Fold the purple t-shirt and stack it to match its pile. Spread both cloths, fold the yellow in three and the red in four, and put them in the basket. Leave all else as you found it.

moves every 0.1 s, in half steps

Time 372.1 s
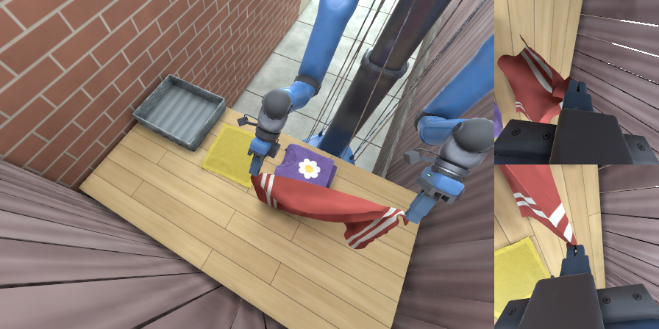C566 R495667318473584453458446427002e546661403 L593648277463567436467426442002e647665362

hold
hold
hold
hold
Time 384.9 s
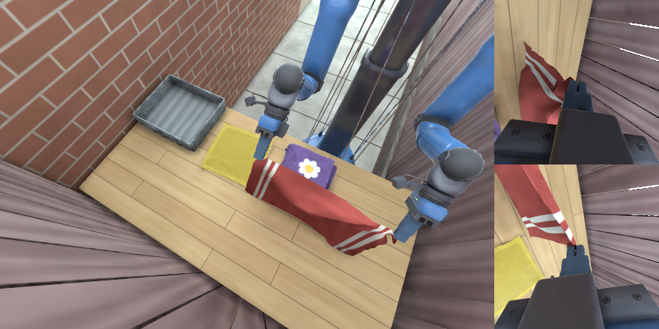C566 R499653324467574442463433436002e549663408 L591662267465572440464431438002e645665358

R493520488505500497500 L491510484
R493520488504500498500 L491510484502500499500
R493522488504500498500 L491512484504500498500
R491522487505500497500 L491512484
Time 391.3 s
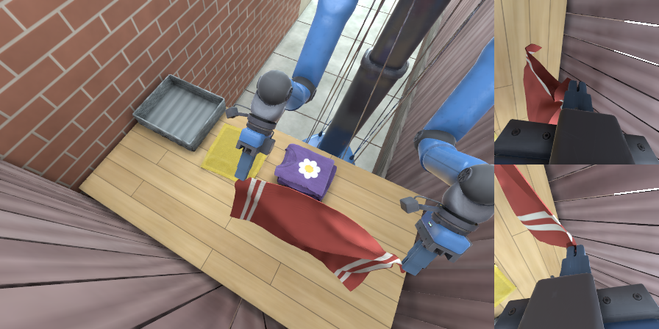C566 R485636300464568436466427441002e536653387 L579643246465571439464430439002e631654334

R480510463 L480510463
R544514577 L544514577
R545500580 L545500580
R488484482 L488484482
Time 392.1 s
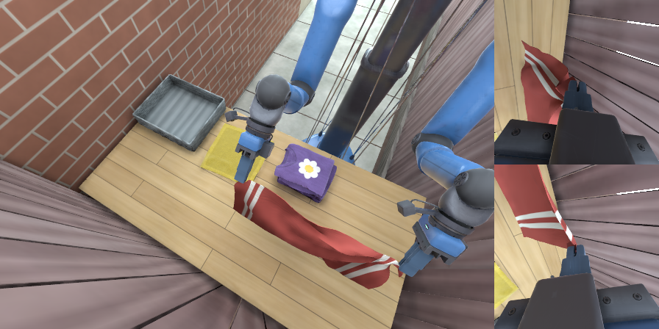C566 R487640305465570438465428440002e538654389 L582646250465573441463431437002e632656336

R507488512 L507488512
R478490464 L478490464
R481502465 L481502465
R489508479 L489508479
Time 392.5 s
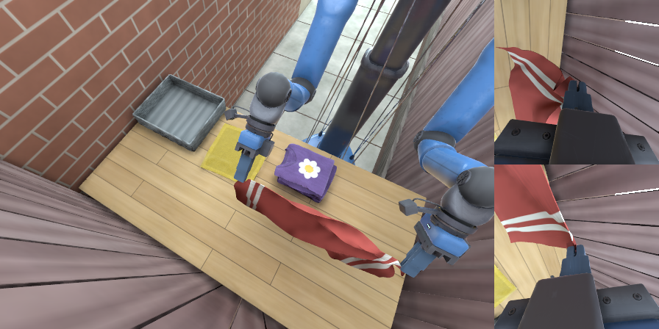C566 R486638302465569437465428440002e536653387 L580644247465572440464430438002e631654334

hold
hold
hold
hold
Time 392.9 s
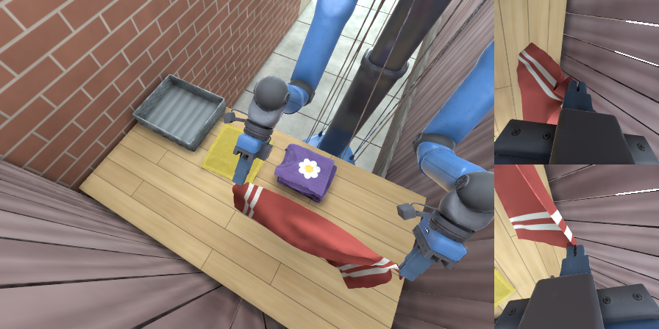C566 R485638301465569437465428440002e536653387 L579644246465572440464430438002e631654333

hold
hold
hold
hold
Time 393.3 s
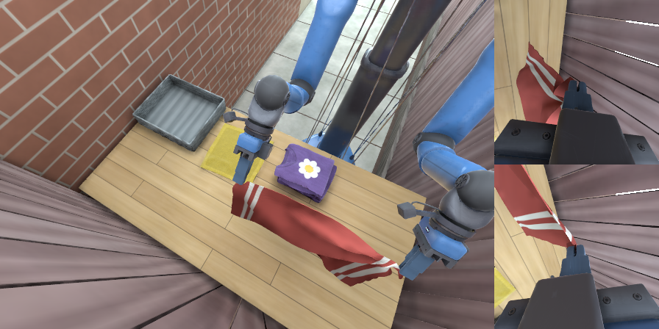C566 R485638301465569437465428440002e536653387 L579645246465572440464431438002e631654334

hold
hold
hold
hold
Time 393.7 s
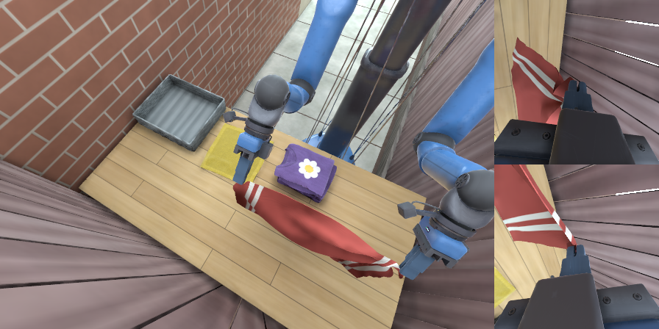C566 R485638301465569437465428440002e536653387 L579644246465572440464430438002e631654334

hold
hold
hold
hold
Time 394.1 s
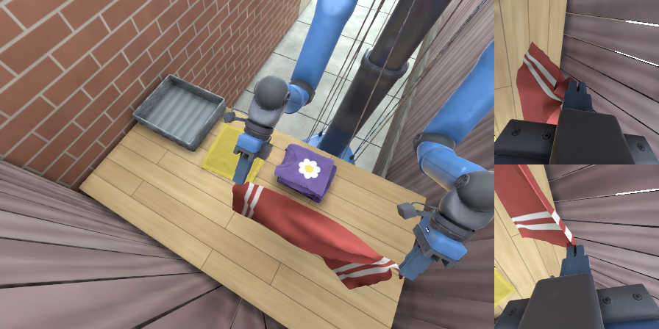C566 R485638301465569437465428440002e536653387 L579645246465572440464431438002e631654334

hold
hold
hold
hold
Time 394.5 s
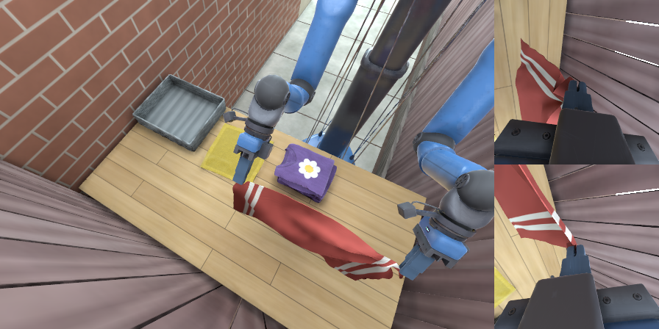C566 R485638301465569437465428440002e536653387 L579644246465572440464430438002e631654334

hold
hold
hold
hold
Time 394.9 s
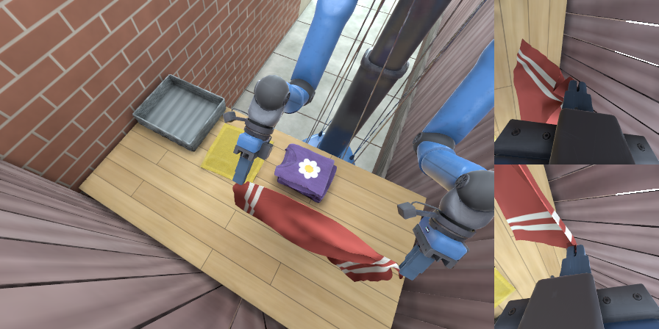C566 R485638301465569437465428440002e536653387 L579645246465572440464431438002e631654334

hold
hold
hold
hold
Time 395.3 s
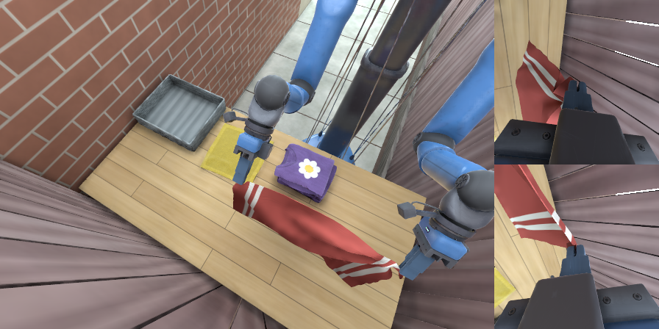C566 R485638301465569437465428440002e536653387 L579644246465572440464431438002e631654334

hold
hold
hold
hold
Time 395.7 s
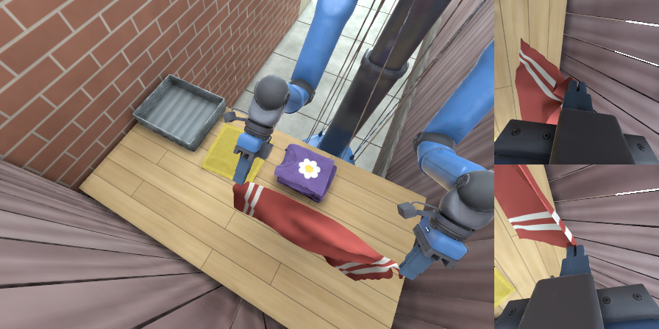C566 R485638301465569437465428440002e536653387 L579644246465572440464430438002e631654334

hold
hold
hold
hold
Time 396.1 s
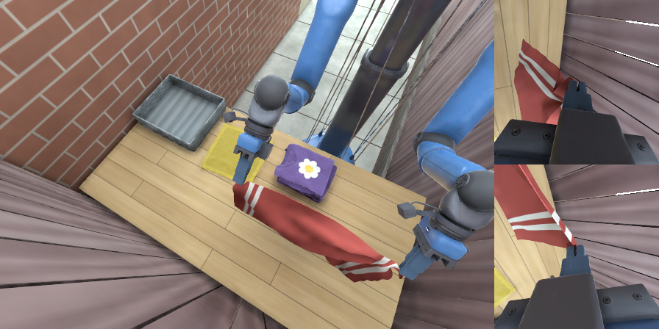C566 R485638301465569437465428440002e536653387 L579644246465572440464431438002e631654334

hold
hold
hold
hold
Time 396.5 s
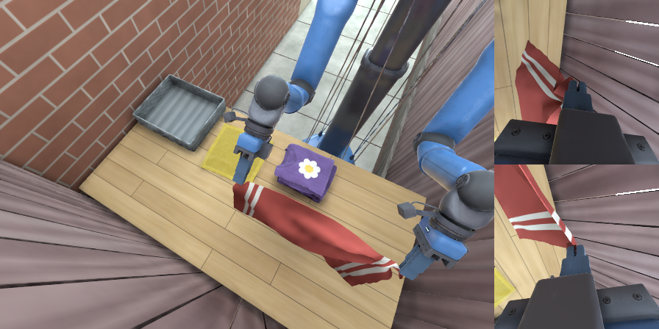C566 R485638301465569437465428440002e536653387 L579644246465572440464431438002e631654334

hold
hold
hold
hold
hold
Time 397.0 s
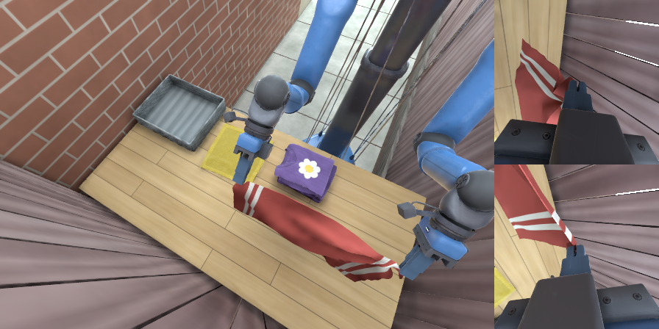C566 R485638301465569437465428440002e536653387 L579644246465572440464431438002e631654334

hold
hold
hold
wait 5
R506502511 L506502511
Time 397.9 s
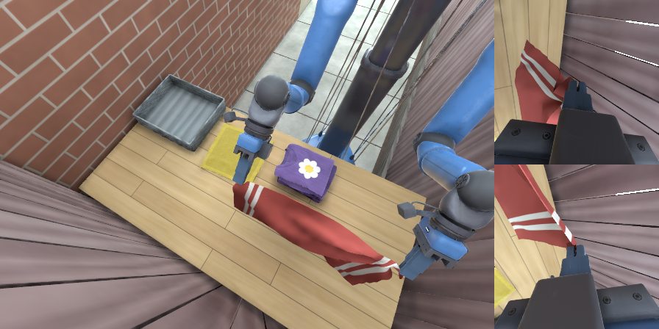C566 R485638301465569437465428440002e536653387 L579644246465572440464431438002e631654334

R511506521502500499500 L510504519
R513506525 L513504525502500499500
R513504525502500499500 L513502525
R512506523502500499500 L512504523502500499500
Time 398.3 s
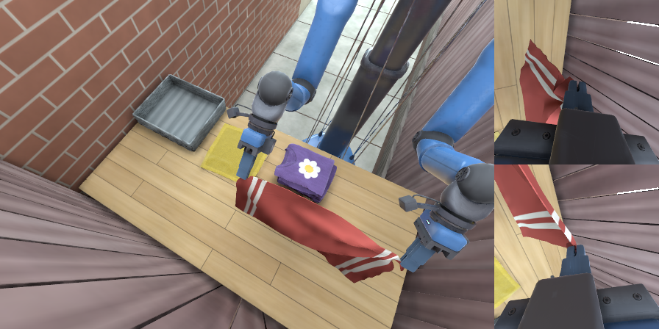C566 R488640306465570438465429439002e538655390 L582645251465572441463431437002e633656337

R513508520504500498500 L512506523504500498500
R513506520 L512506523
R512506523502500499500 L514506522502500499500
R513506525502500499500 L514504522502500499500
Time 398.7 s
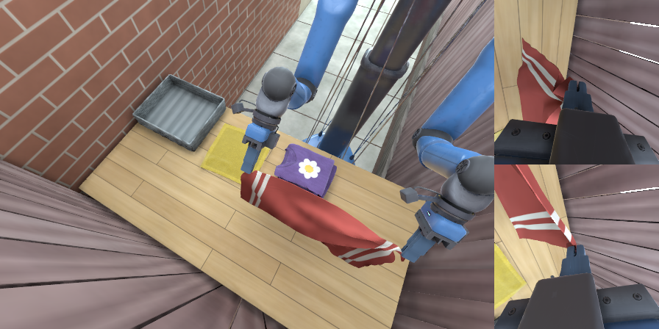C566 R490641309466571439464430438002e540657393 L584647255466574442463432436002e634658340

R512506523502500499500 L512504523502500499500
R512506523502500499500 L512506523504500498500
R512506523502500499500 L512504523
R514508522504500498500 L511504521502500499500
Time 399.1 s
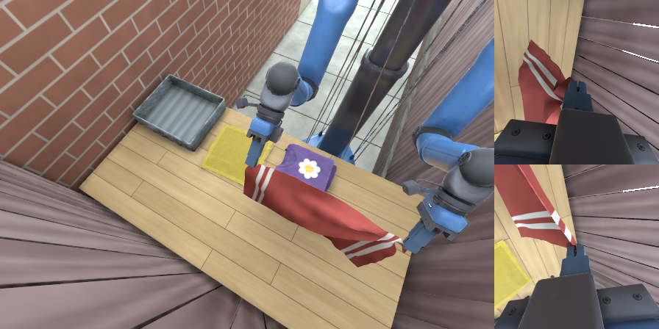C566 R493643315466573440464431437002e542659397 L587648261467575443462434435002e636660343

R514508522 L512506523502500499500
R511506521502500499500 L512506523502500499500
R512506523502500499500 L514506522504500498500
R512508523504500498500 L513508520
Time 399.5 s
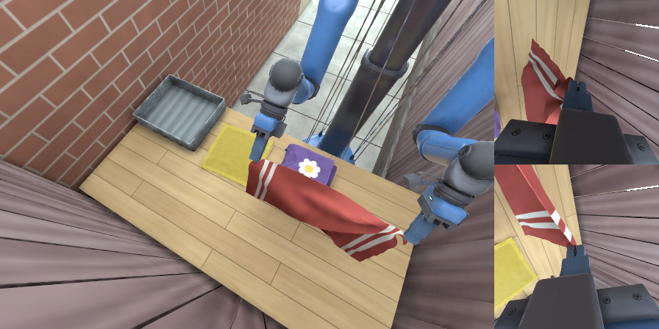C566 R496644320467574441463433436002e544660400 L590649265467576444461436434002e638661347

R510510519504500498500 L510508519504500498500
R509512518504500498500 L510510519
R510514519505500497500 L510512519504500498500
R512514518 L510510519504500498500
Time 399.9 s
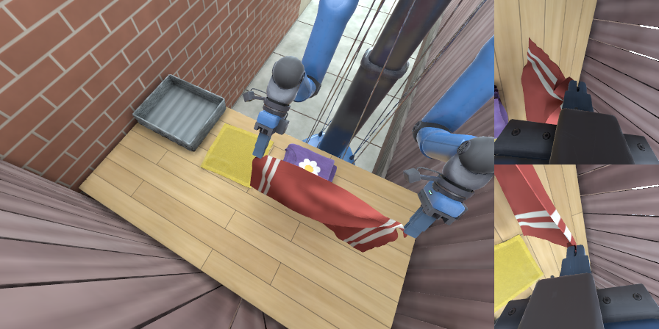C566 R499647324468576444462435434002e546662403 L593652270468578446461438433002e640662350

R512512518504500498500 L510510519504500498500
R511512521505500497500 L512510518504500498500
R511512521 L512510518504500498500
R510512519504500498500 L510512519504500498500
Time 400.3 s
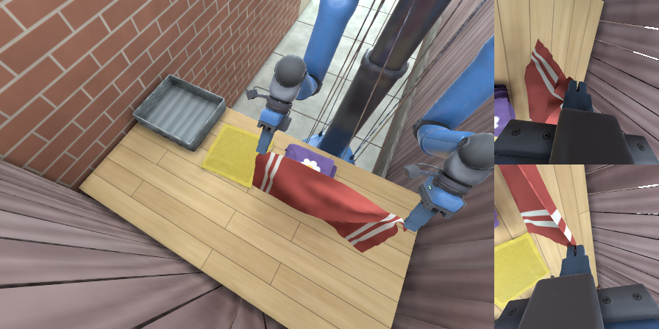C566 R501650328469578446461438432002e548663406 L595654273469580448460439431002e642663353

R510512519505500497500 L510512519504500498500
R510514519505500497500 L510510519504500498500
R511512517504500498500 L511510517504500498500
R506506511 L506506511
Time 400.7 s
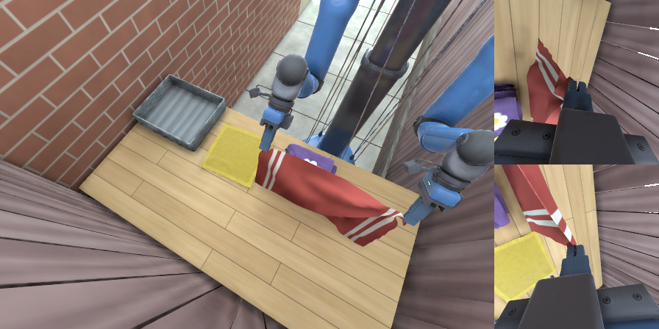C566 R503653332471580448460441430002e550664409 L597656277470581450459442430002e644664356

hold
R500500500
L500500500
hold
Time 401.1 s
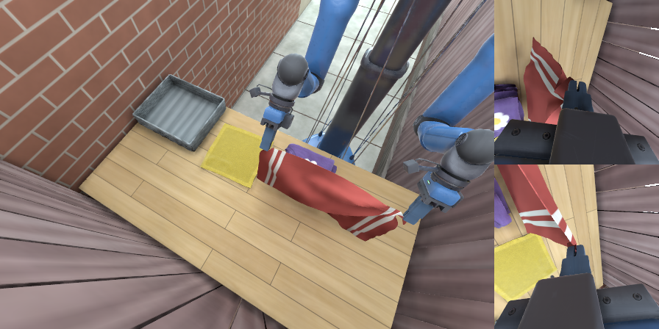C566 R504653333471581449460441430002e550664410 L597657278471582450459442429002e644664357

hold
hold
R501500502
R500502500
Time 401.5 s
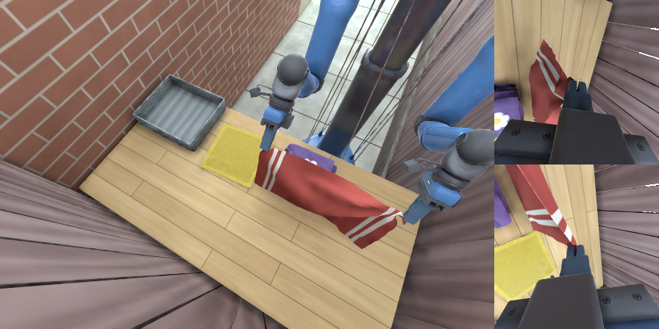C566 R504653333471581449460441430002e550664410 L598657278471582450459442429002e644664357

R500504500
R500504500
R500504500
R500504500 L500500500
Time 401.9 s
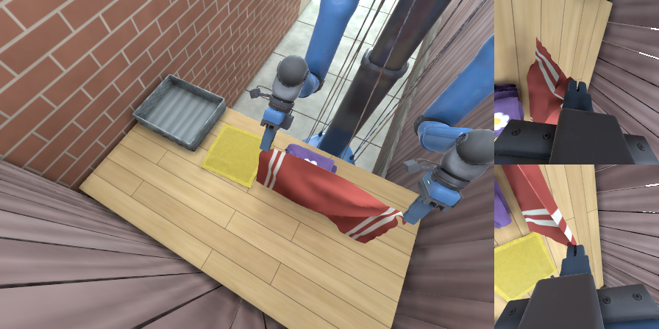C566 R504654333471581449460441430002e551664411 L598657278471582450459442429002e644664357

R498512496502500499500 L498510496
R496522493504500498500 L495520491502500499500
R494526489504500498500 L494526489
R493526488504500498500 L493524488502500499500
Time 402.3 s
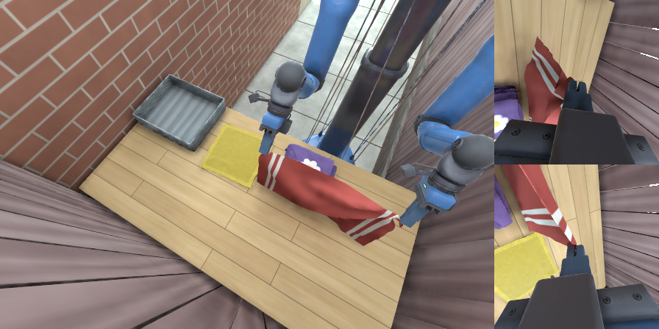C566 R503658331472582450459443429002e551664411 L597661277471582451458443429002e645664357

R492520486504500498500 L492520486
R491514484 L491514484502500499500
R489514483502500499500 L491510482
R489514483 L491510482502500499500
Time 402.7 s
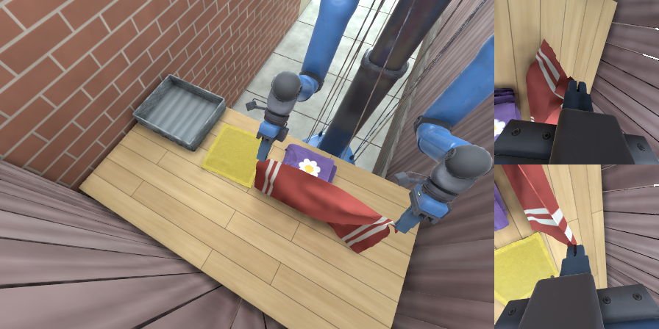C566 R501662328473583452458444428002e550664409 L595664274472583452458444428002e644664356

R491512482502500499500 L491510482504500498500
R491512482502500499500 L491510482
R491512482502500499500 L491512482502500499500
R491512482502500499500 L489510483
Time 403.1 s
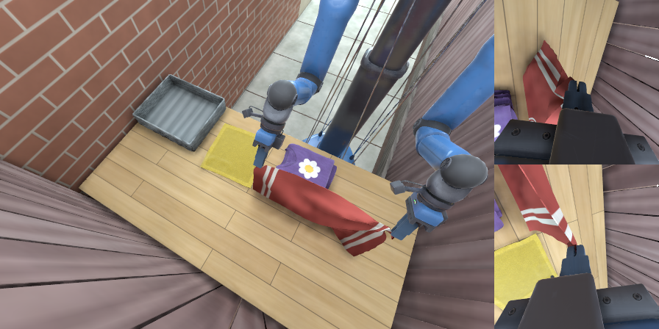C566 R499666324473584453458446427002e548663407 L592667269473584454457446427002e642663353

R490514481 L488512482
R488514482 L490514481
R489514483 L490514481
R490514481 L490514481
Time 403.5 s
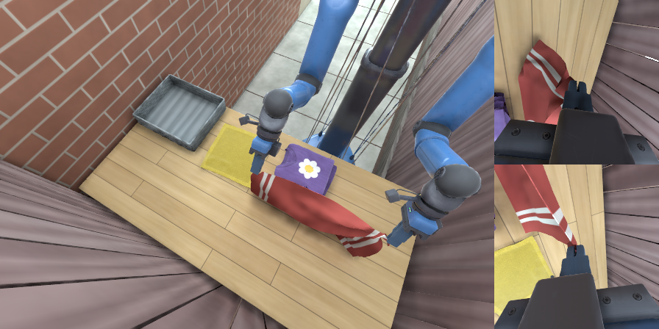C566 R496669320474585454458447427002e547662405 L590670265473584454457446427002e641662350

R490516481 L491514482
R490514481 L491514482
R490514481 L488514482
R490516481 L488514482
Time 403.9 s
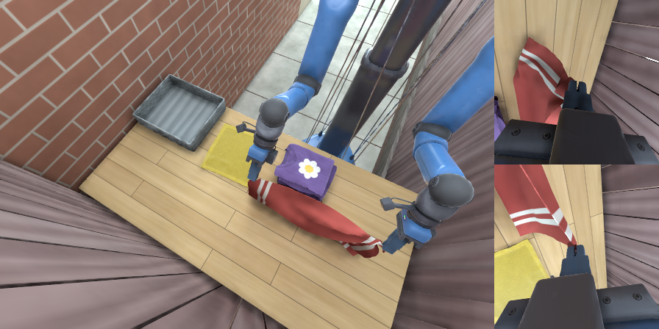C566 R494672315474585454458447427002e546661402 L587674261473584454457446427002e639662348

R489516483 L490514481
R488514482 L490514481
R490514481 L490514481
R490514481 L490514481
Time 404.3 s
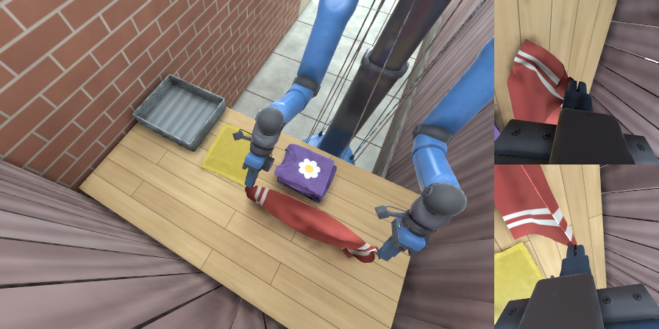C566 R491676311474585454458447427002e544660400 L585677256473584454457446427002e638661346

R490516481 L490514481
R490518481 L490516481
R490518481 L488518482
R489518479 L487518480
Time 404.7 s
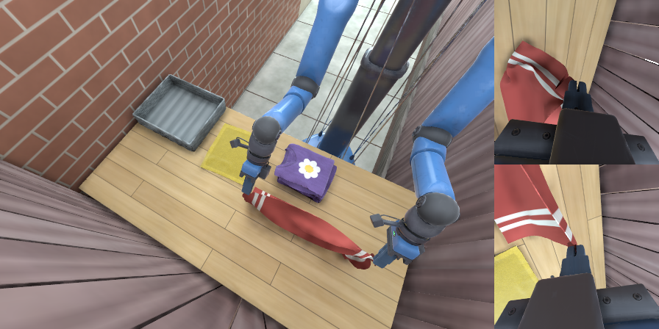C566 R489680307474585454458447427002e543659398 L582681252473584454457446427002e636660343

R489520479 L489518479
R487520480 L489518479
R488518482 L489518479
R490518481 L490518481
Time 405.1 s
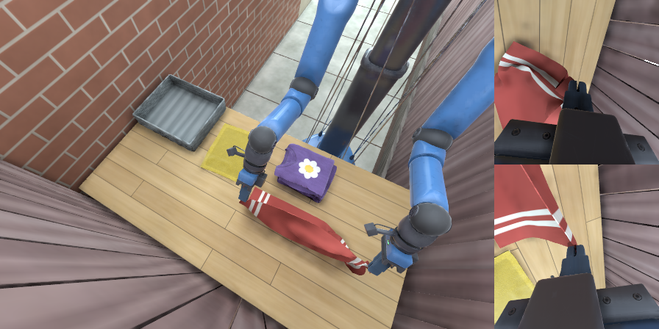C566 R486685302474585454458447427002e541658395 L579685247473584454457446427002e635658340

R489518479 L490518481
R490520481 L490516481
R490520481 L490516481
R489518479 L487518480
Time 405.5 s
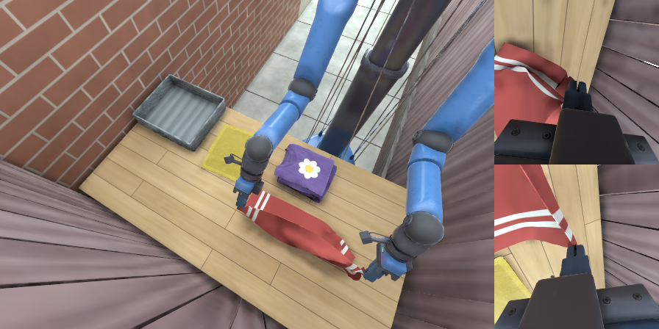C566 R483689297474585454458447427002e539656392 L577689243473584454457446427002e633656337

R489518479 L487518480
R490518481 L490516481
R494510489 L494510489
L499502498
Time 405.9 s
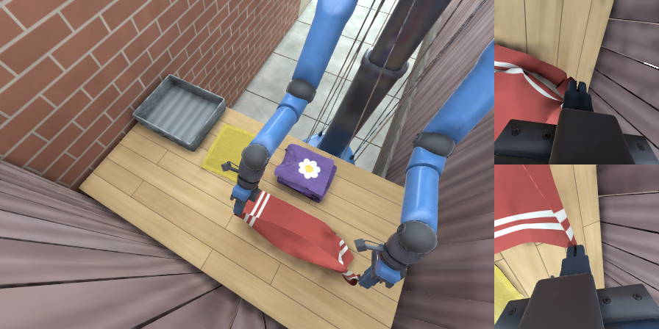C566 R481693293474585454458447427002e538654389 L575693239473584454457446427002e631654334

L501498502
hold
hold
hold
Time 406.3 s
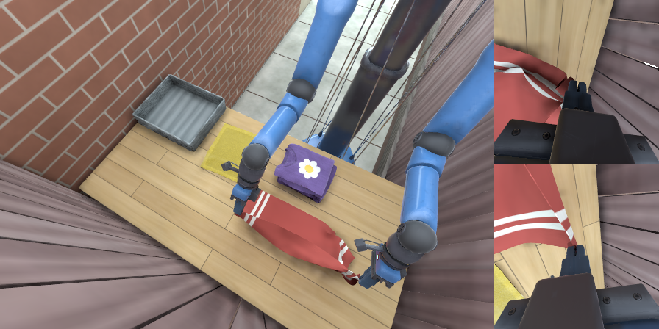C566 R481693294474584453458446427002e538654389 L575693239473584454457446427002e631654334

hold
hold
hold
hold
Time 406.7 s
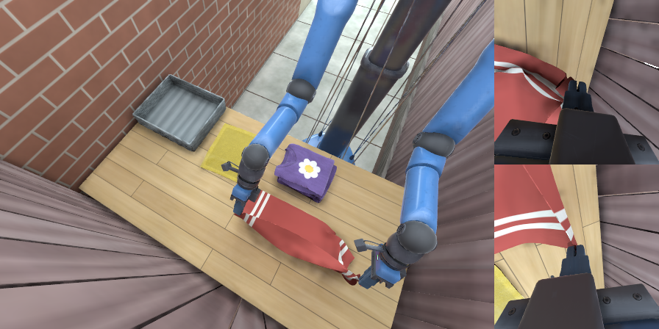C566 R481693293474585453458447427002e538654389 L575693239473584454457446427002e631654334

hold
hold
hold
R500498500e498506496 L500498500e498506496
Re498512496 Le498512496
